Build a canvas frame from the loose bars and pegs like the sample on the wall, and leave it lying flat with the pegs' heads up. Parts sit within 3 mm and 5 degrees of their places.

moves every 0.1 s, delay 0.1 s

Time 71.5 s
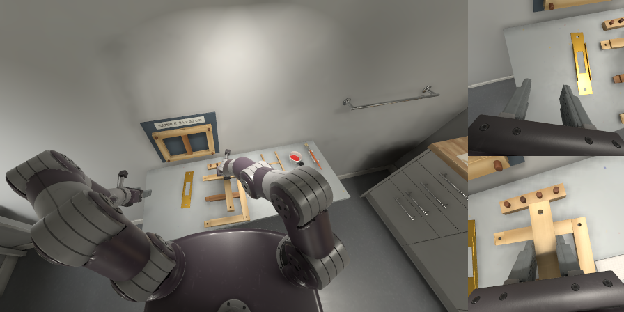C554 R490708377494590543599499514034e521607310 L394689341510584553598499482048e408575295

R448506485502500501500e470516492
R449507482503499501500e470513493 L501499499500499500500
R450508480504499501500e470514491 Le500501499
R455510480504499501500
R461514482503500501500
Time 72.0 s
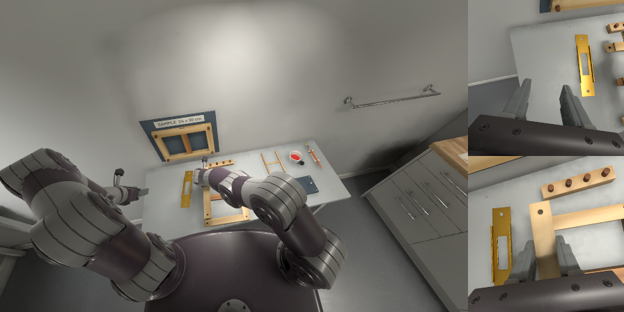C554 R462710370494587548599499515034e505613306 L393686341509584553599500484048e408573294

R472519487502500502500
R483522492502499501500
R493519496e488512503 L502499500e498501500
R499514498e491503506 Le497500502
R501507499
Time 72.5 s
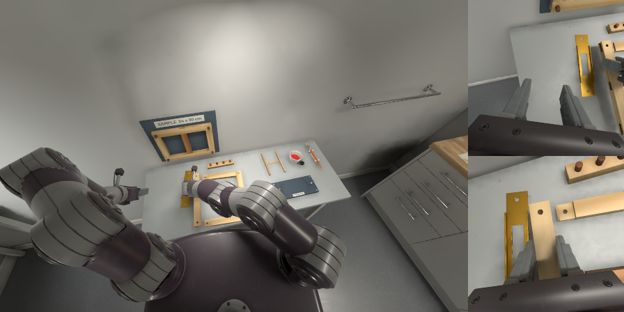C554 R451720365493586551599499515034e497625303 L393686342509584554599500484048e408573295

R502502499
hold
hold
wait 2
L502499499
L503498499
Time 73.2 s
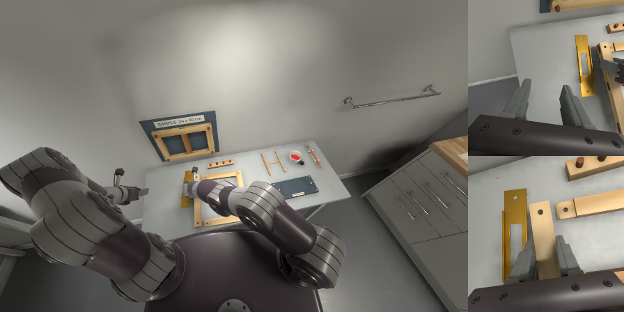C554 R451721365493586551599500515034e496625304 L393687342509584553599499484048e408573295

hold
hold
hold
R501503501
R501508503
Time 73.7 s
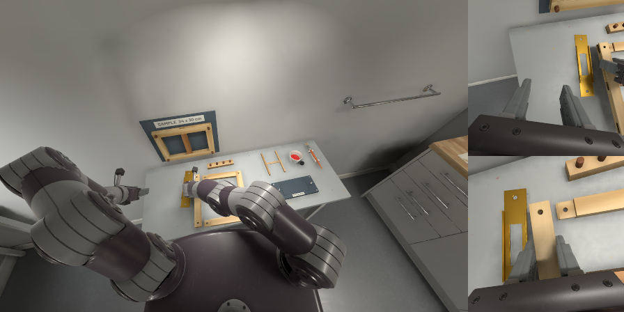C554 R451722365492586551599500515034e496625304 L393686342509584554599500484048e408573295

R502512503500500501500
R501513501
R501511499e497510502 L501499499e498501500
R501508498
R501503499
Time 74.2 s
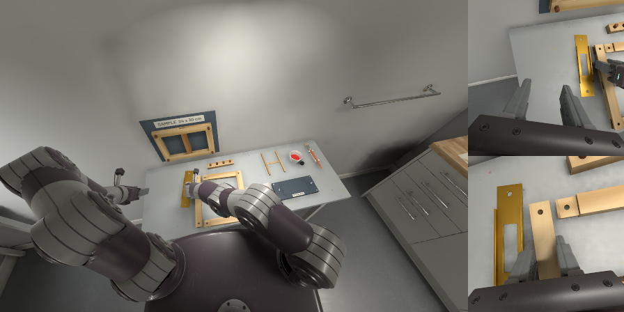C554 R451728367492586551599500515034e496631305 L393686342509584554599500484048e408572295

hold
hold
hold
R504501499
R505501500
R508501500500501500500
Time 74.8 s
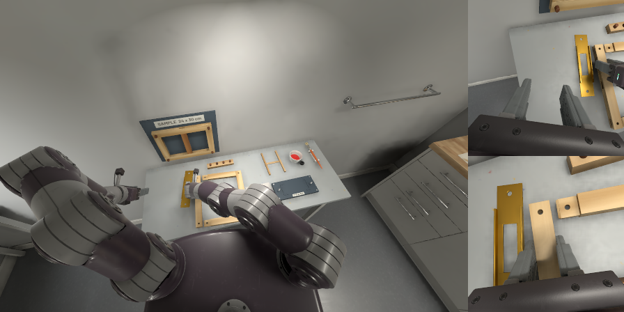C554 R451728367492586551599500515034e496631305 L393686342509584554599499484048e408573295

R509500500
R510500500
R510500501
R509500500
R507500499
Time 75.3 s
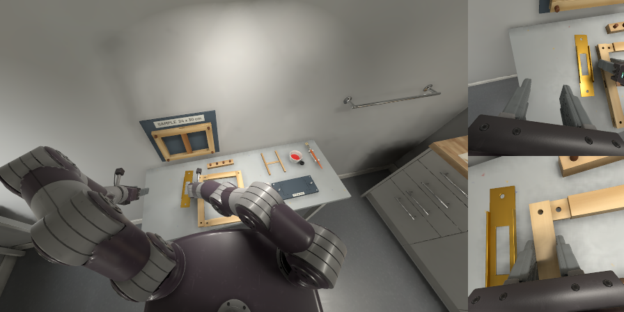C554 R455728368492585552599500515034e497630305 L393686342509584554599499484048e408572295

hold
R503500499
hold
hold
R504500500
R506500501
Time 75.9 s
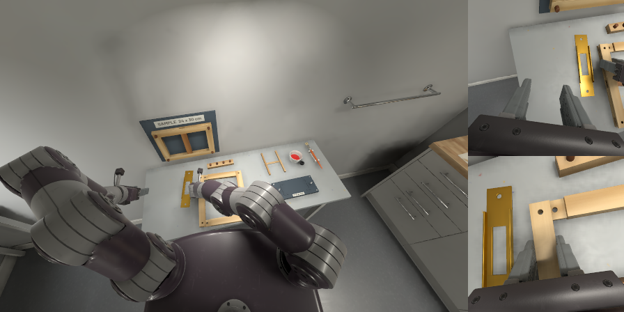C554 R456728368492585551599500515034e498630306 L393686342509584554599499484048e408572295

R509500501
R511500501499499500500
R513500501
R513500501
R511500500
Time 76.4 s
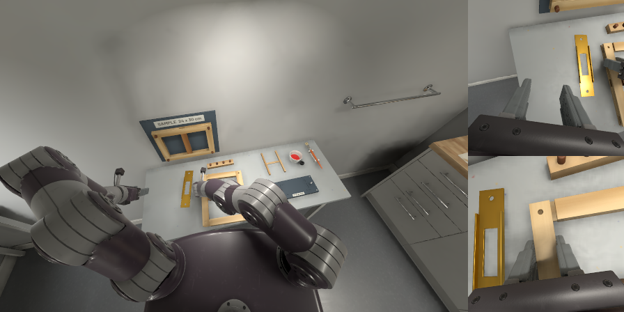C554 R461728369492586551599500516034e500629306 L393686342509584554599499484048e408572295

R508500500
hold
hold
hold
R503499499
R505499500
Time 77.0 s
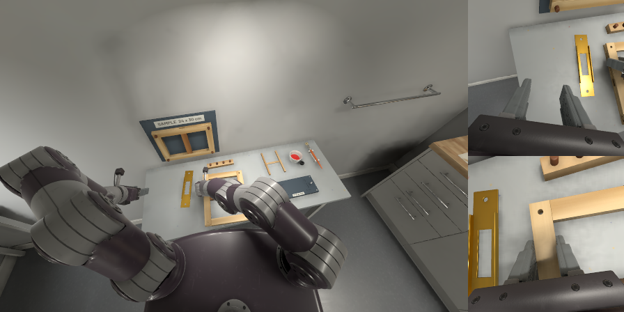C554 R463728369492586551599500515034e502628307 L393686342509584554599499484048e408572295

hold
R502500499500500500514
hold
R501499499
hold
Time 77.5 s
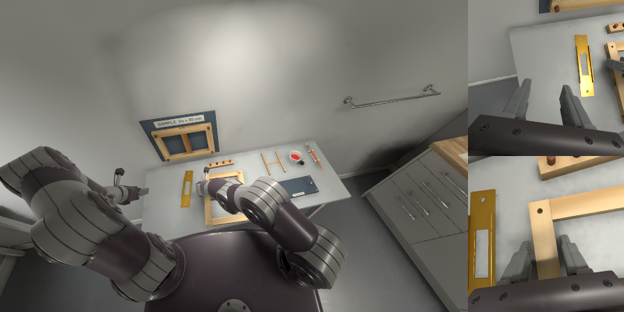C554 R464728369492586551599500515048e503628306 L393686342509584553599500484048e408572295

hold
hold
R501494499
R501488499
R501479499
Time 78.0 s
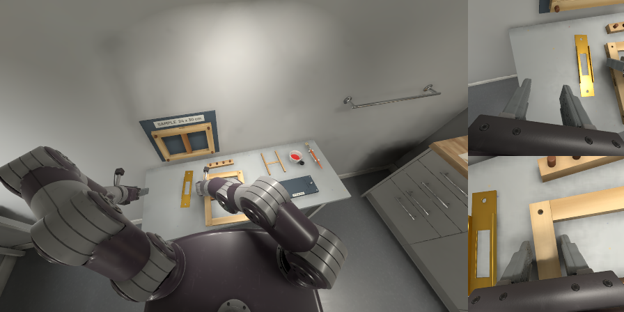C554 R464727369492586551599500515048e503627306 L393686342509584553599499484048e408572295

R504471499
R511466498499500500500
R521467497498499499500
R534473495497499499500
R544481494496499499500
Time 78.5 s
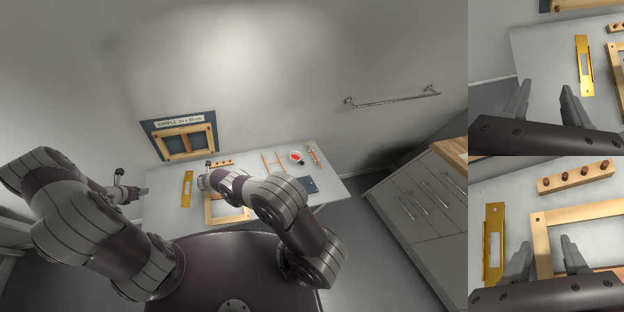C554 R470712368492587549599500517048e506612306 L393686342509584554599499484048e408572295

R552487493495498499500
R554489493495498498500 L502499500
R555490492494498498500 L507501503500501501500
R555491492494498498500 L513503508500502501500
R556491492495498499500 L523505516500503500500
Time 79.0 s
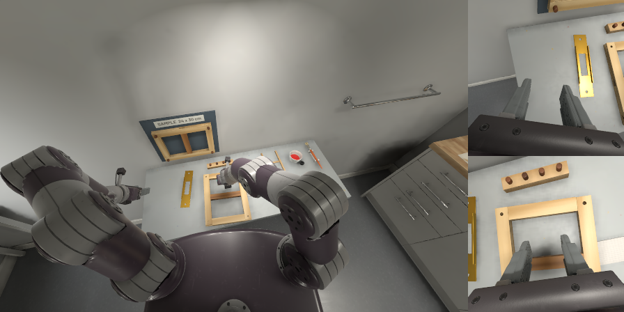C554 R496706364491591541598501520048e519597307 L395687343509584553599500483048e408573296

R556490493497499499500 L532508524500504500500
R556490493498499499500 L539511529501506500500
R556490493499499499500 L543511532501506500497
R556490493 L544512533500506500500
R556490493500499499500 L545512533500507500500
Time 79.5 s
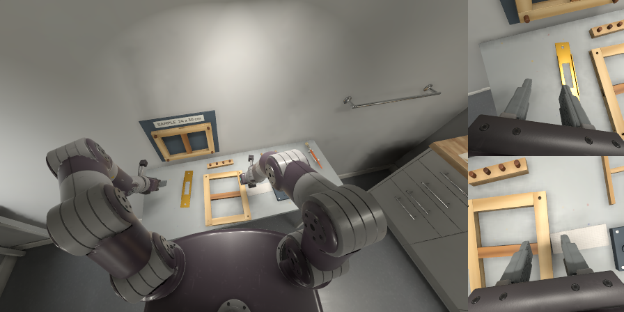C554 R523701360491593537597501523048e535588306 L413692357514584552597500475045e417578306

R555490493e530487499 L545512533501507500500
R556490493e530487502 L545512534501506500500
R556490494501500499500e531486504 L544512534501506500500e516510513
R556490494502499500500e518492502 L544512534501507500500e528519521
R556490494504499500500 L545512534501507500500
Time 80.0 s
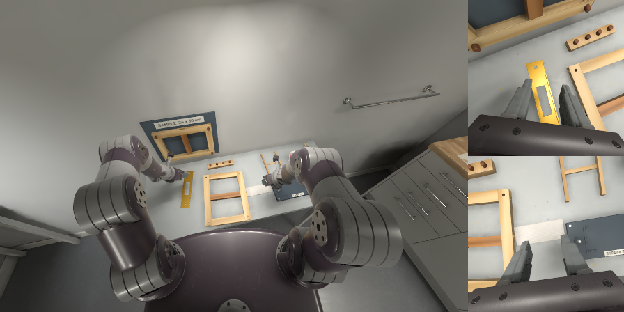C554 R551698357490592537597501524048e551583305 L435701375520584550593500463045e431588318

R556490494504500500500 L545513534500506500500
R555489494505500500500 L544512534501506500500
R555489494506500501500 L544512535501506500497
R555489495506500501500 L543512535501506500500
R554489495506500501500 L543512534501506500500
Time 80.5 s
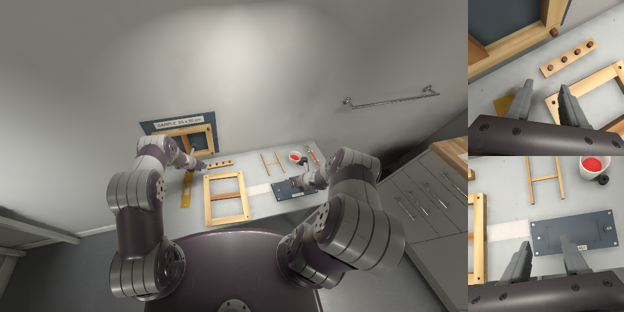C554 R579692354487588545597501526048e568580300 L459708393525584548588500453042e446598330

R549490495505500501500 L538512531501506500500
R543491495505501500500 L531512525501505500500
R531493496504501500500 L520510517501503499500
R520494497 L510507510
R508497497 L503504504
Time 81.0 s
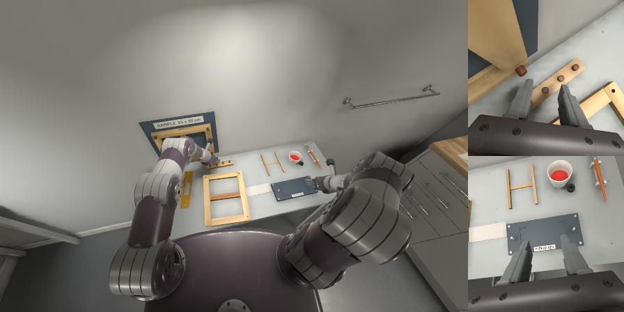C554 R600688351486584552597501525048e581581296 L475715405529584545584500446042e456609337

hold
R499499499
hold
hold
L499499498500501500500
R498499499
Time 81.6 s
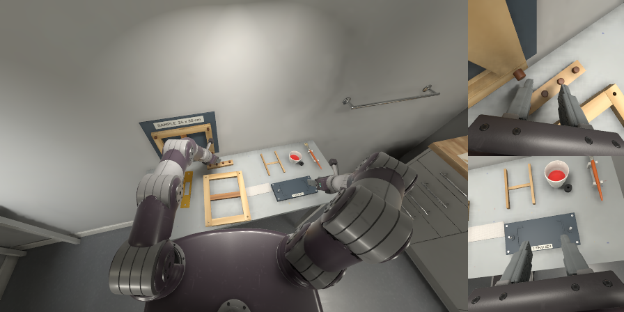C554 R602688351486584552597500525048e583581296 L476716406530584546584500446042e457612337

R497498499 L499499498500500500500
hold
hold
hold
L501505499500500500485
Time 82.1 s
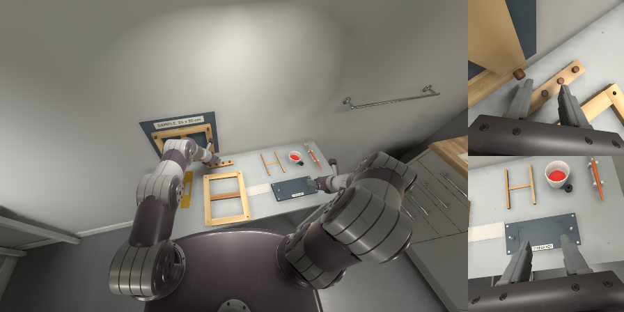C554 R601688351486584552597500525048e583580296 L476716406530584546584500445042e457612337

L502512499
L502518499
L501520499
L500516499
L500509499
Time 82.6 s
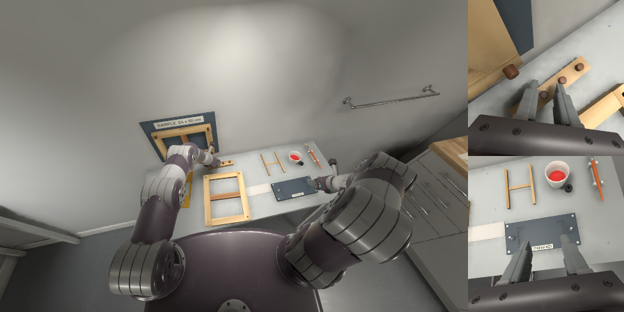C554 R601688351486584552597500525048e583580296 L477724406530584545584500445027e457619337

hold
L499500498
hold
L499499499501500500473
hold
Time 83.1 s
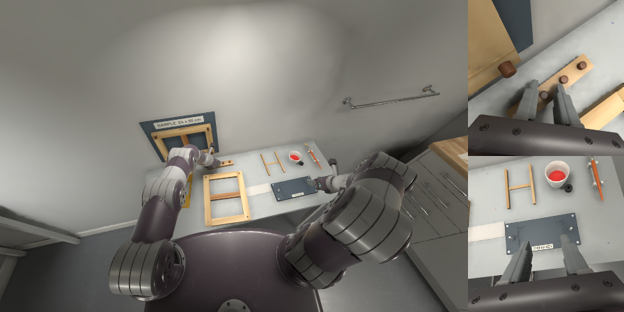C554 R601688351486584552597500525048e583580296 L477725406530584545584500445027e457622337

L499499498500500500500
hold
hold
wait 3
L498499497
hold
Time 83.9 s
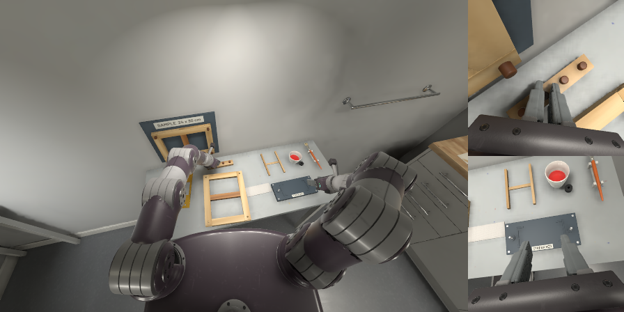C554 R601688351486584552597500525048e583580296 L477725406530584546584500445013e457622337

L498499497
hold
hold
L498497497
L498494497
L499488497
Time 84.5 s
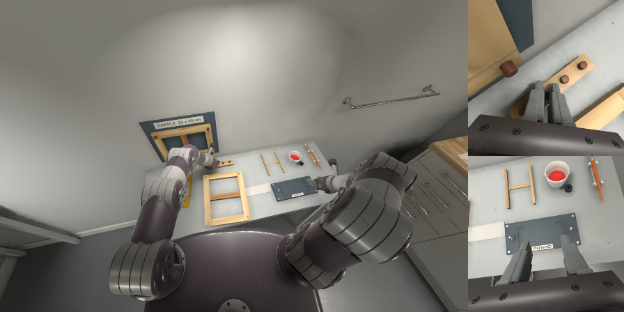C554 R601688351486584552597500525048e582580296 L476725406530584546584500445013e457622336

L499483497
R499499498 L500477495
L502473493500501500500
L506473483500504500500
R499499499 L511478472500506500500
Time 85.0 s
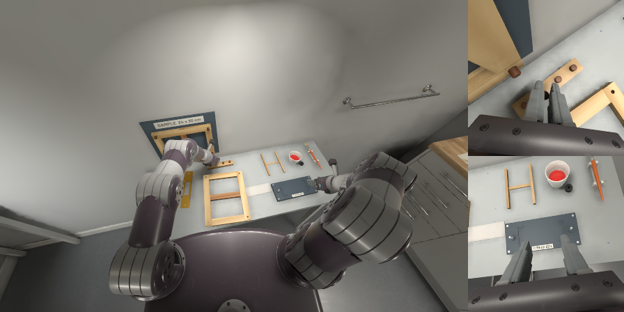C554 R601688351486584552597500525048e583580296 L477715404530584546583500445013e457612337

L517485460499509500500
L521493451499511499500
L523498447499512499500
L523500446499512499500
L523500446499513500500
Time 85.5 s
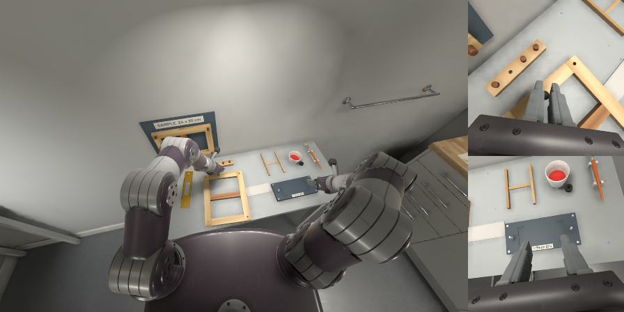C554 R601688351486584552597500525048e583580297 L487710383537584540573500432013e461600329

L523500445500513500500
L524499445500512499500e513493482
L523500445499512499500
L523500446499513500500
L523500446500513500500
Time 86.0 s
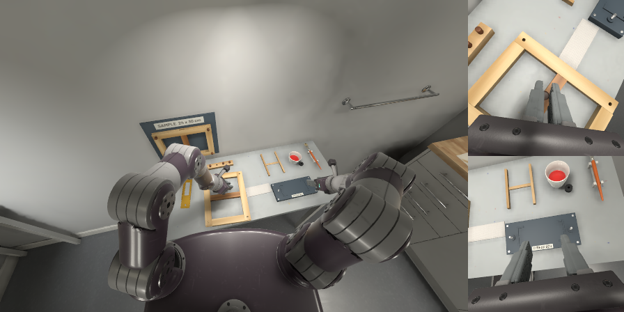C554 R601689352486584552597500525048e583581297 L499711356544584531557500418013e467596319

L523499446500512499500
L522500446499512499500
L520504450499512499500
L518509457500510499500
L513514468500507499500
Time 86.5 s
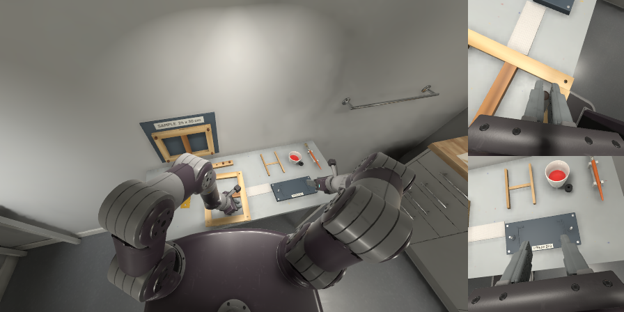C554 R601689352486584552597500525048e583581297 L510712330550584521539500408013e475594308

L508518478500505500500
L503517488
L500513496
L499507499
hold
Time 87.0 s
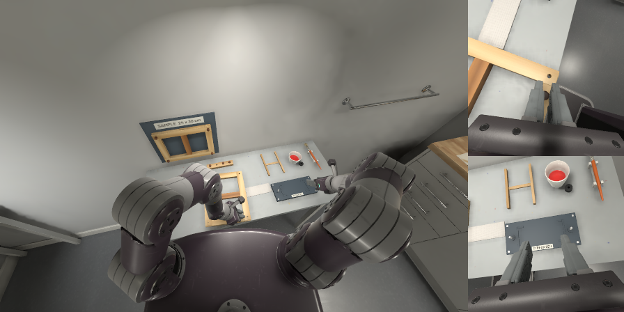C554 R601689352486584552597500525048e582581297 L513720322551584519533500406013e479602305

hold
hold
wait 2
L499500501
hold
hold
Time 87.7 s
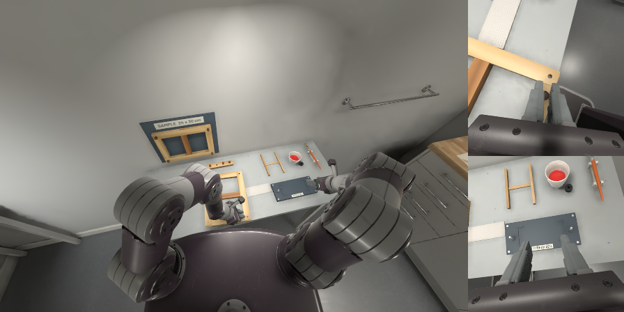C554 R601689352486584552597500525048e582581297 L513720323551584519533500406013e480603305

hold
L507499500
L514500502
L520501503
L521502502
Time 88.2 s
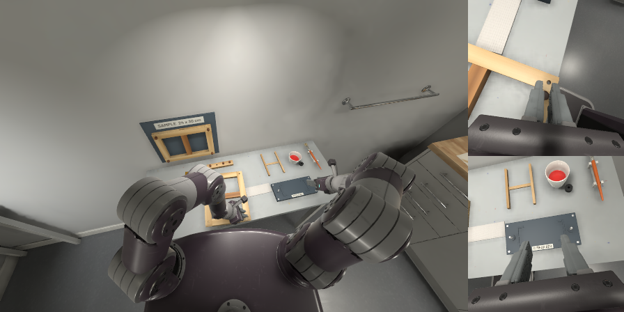C554 R601689352486584552597500525048e583581297 L518720324551584519534501406013e482603305

L515502502
L506504500
L502504500
L499504499
hold
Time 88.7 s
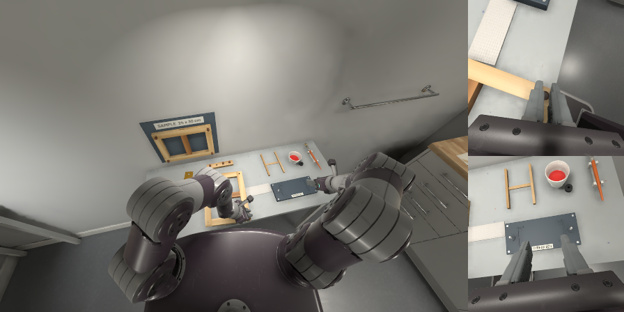C554 R601689352486584552597500525048e582581297 L523722325551584519533500406013e486605304

hold
hold
hold
L499500499
L499498498
L498497498
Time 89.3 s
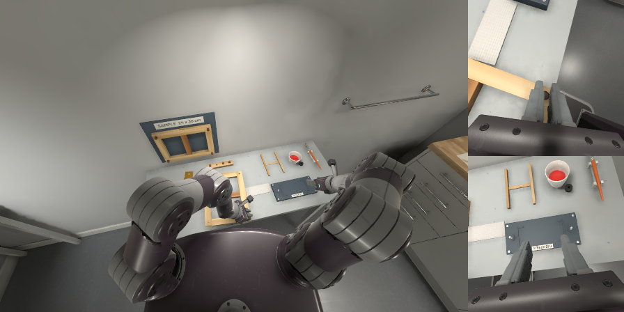C554 R601689352486584552597500525048e582581297 L523722324551584519534500406012e486605304

hold
hold
L498499498
L499500498
L499501499
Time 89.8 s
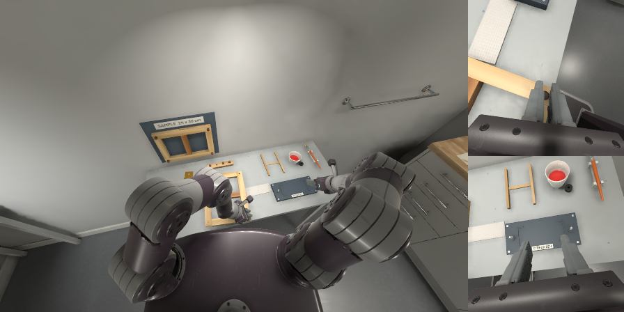C554 R601689352486584552597500525048e582581297 L523722324551584519534500406012e486605303

L499503499
L499504499
hold
hold
hold
L499501499
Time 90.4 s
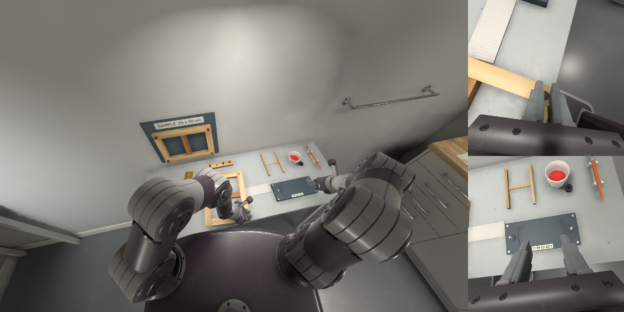C554 R601689352486584552597500525048e582581297 L523723324551584519534500406012e486606303

L499502499
L499503499
L499503499
hold
hold
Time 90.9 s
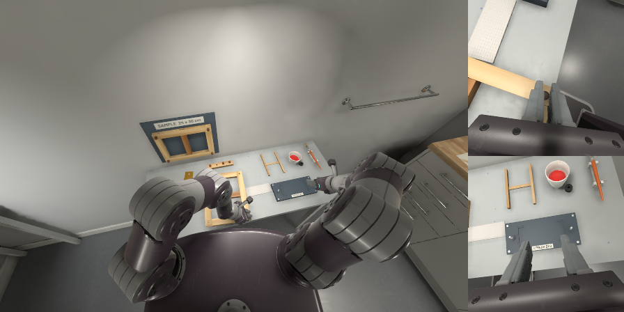C554 R601689352486584552597500525048e583581297 L523724324551584519533501406012e486607304

hold
L498500499
L498497499
L499497498
hold
L500499497
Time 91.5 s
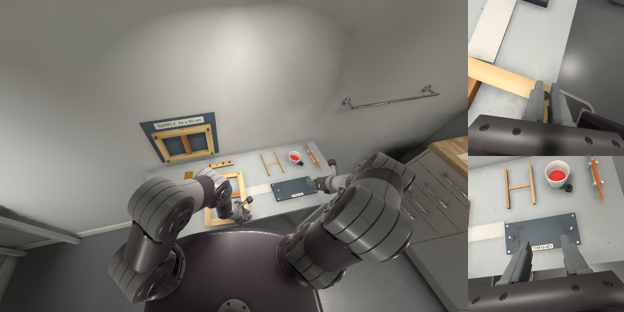C554 R601689352486584552597500525048e582581297 L523723324551584518534500406012e486606303

hold
L499500498
L499501499
L499503499
L499503499
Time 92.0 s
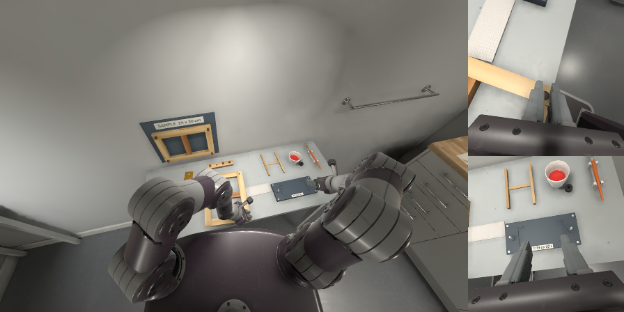C554 R601689352486584552597500525048e582581297 L523724323551584519534500406012e486606303

L499502499
hold
hold
hold
L499500500
L499502501
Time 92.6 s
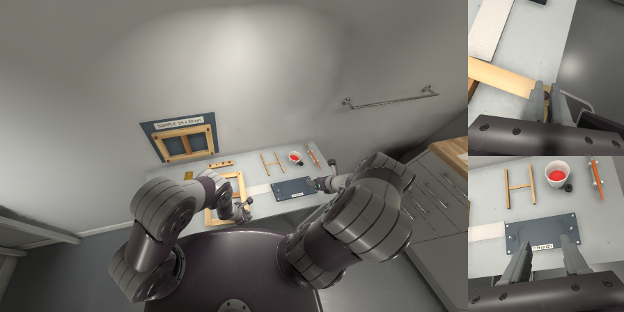C554 R601689352486584552597500525048e582581297 L523725323551584519534500406012e486608303

L499503501
L499504500500500500515
hold
hold
hold
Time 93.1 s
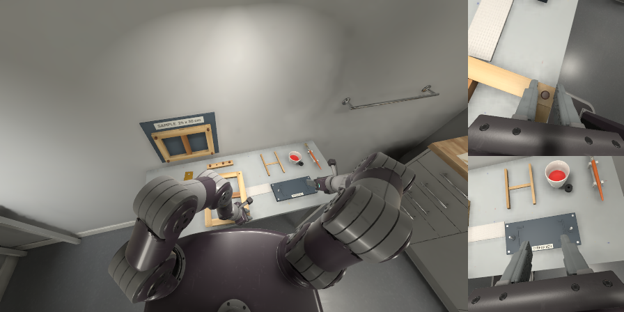C554 R601689352486584552597500525048e582581297 L523726324551584518533500406027e486609304

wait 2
L499495499
L498489500
L497481503
L496475507500499499500
L492475518500496499500
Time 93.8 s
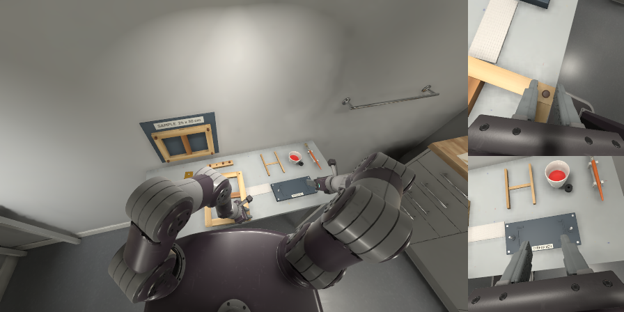C554 R601689352486584552597500525048e582581297 L522721325551584519534500406027e485605304

L488480529500494499503
L483489541501492499500
L480495549501490498503
L478499552501489498500
L477499553501489498500
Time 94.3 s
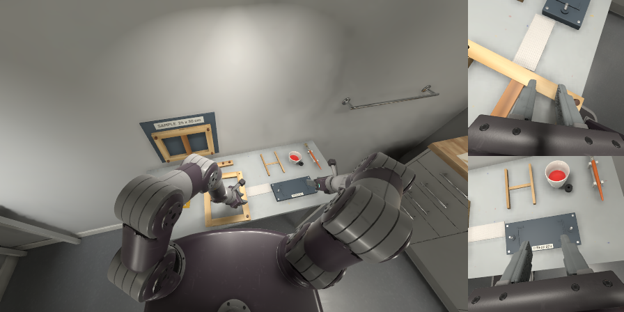C554 R601689352486584552597500525048e582581297 L515714344551582526546500411033e478599311

L477499552502489499500
L477499552502489499504
L477499553502489499500
L477499553502489499500
L477499554502488499500
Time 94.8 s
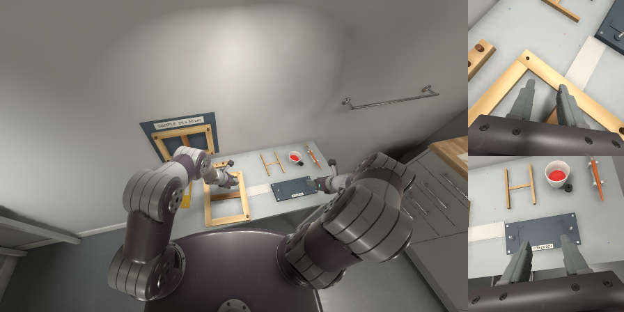C554 R601689351486584552597500525048e583581297 L503714372547580536562500421037e470603322

L476499553502488499504
L476499553502489499500
L477499552502489499500
L480502545502490499500
L484503537502492499500
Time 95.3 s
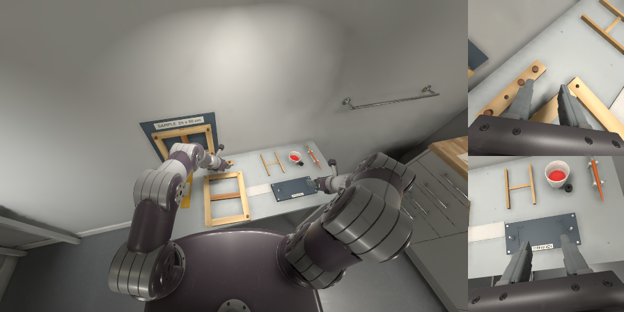C554 R601689351486584552597500525048e583581297 L491714399541579546576499435041e463610332

L489505524502495500500
L494504514501497500500
L498503505
L499500500501499500500
hold
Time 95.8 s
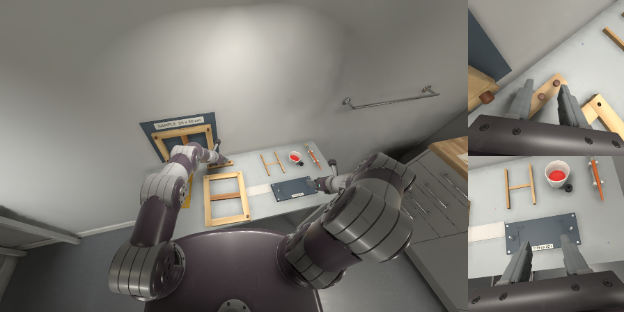C554 R601689351486584552597500525048e583581296 L488717408538578550580500440041e461617335

hold
L499506499500500500486
L498512500
L497518499
L497519499
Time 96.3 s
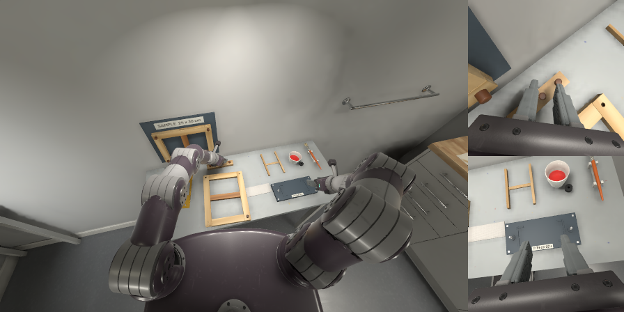C554 R601689351486584552597500525048e583581297 L487720409538578550580500440027e461620335

L498515499
L499508499
hold
L500500499
hold
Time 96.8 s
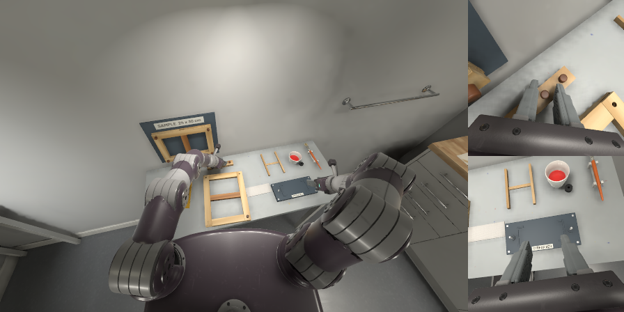C554 R601689351486584552597500525048e583581296 L487726408538578550580500440027e460627334

L499499499500500500473
hold
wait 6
L499499498
hold
hold
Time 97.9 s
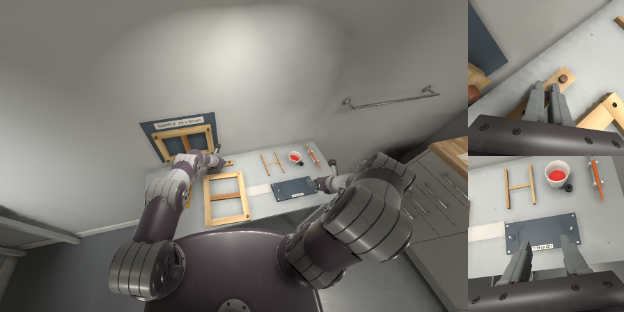C554 R601689351486584552597500525048e583581297 L487726408538578550580500440012e460628334

L499497498
L499494498
L499489498
L500484498
L501478496
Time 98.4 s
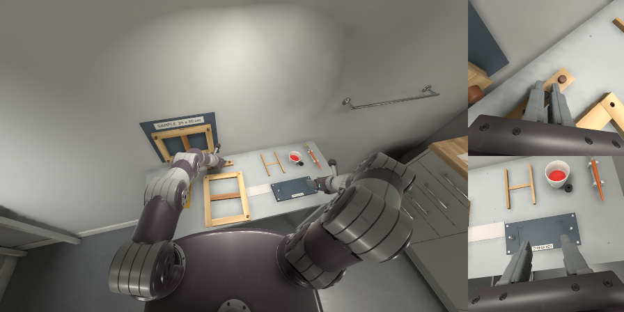C554 R601689351486584552597500525048e583581296 L487724408538578550580500440013e460625334

L503474493500501500500
L508474486500503500500
L515477478500506499500
L523484468499508499500
L529492461499509500500
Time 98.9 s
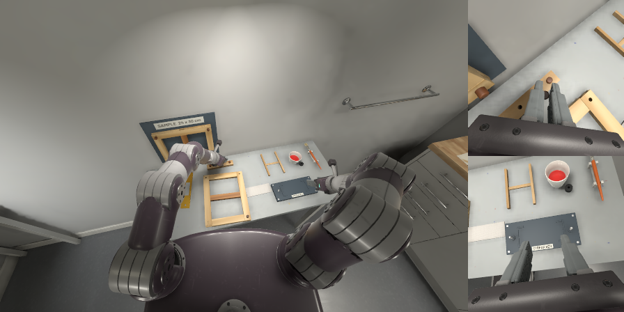C554 R601689351486584552597500525048e583581296 L490712404539577549578500437013e462612333

L530502460500509500500
L526509465500509500500
L519515474500507499500
L511518483499504499500e507514499
L505517491e504514502
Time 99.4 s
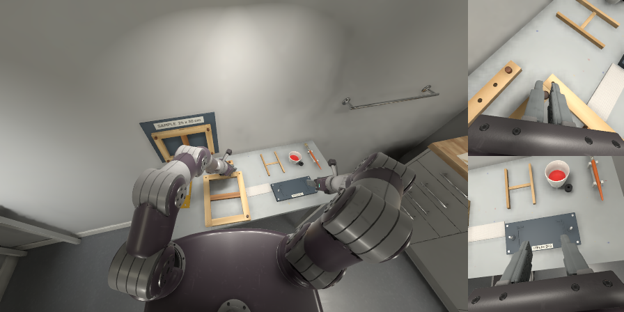C554 R601689352486584552597500525048e582581297 L504714387546578543568500427013e469609327

L501513497500501500500
L500506499
hold
hold
hold
